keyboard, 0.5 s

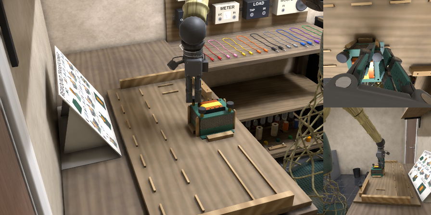R 79 594 1085, 0 100 0, 5 0 100, 22. Camera 728, -3 51 86, 100 5 0

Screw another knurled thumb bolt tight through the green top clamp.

> a1 e26 z16
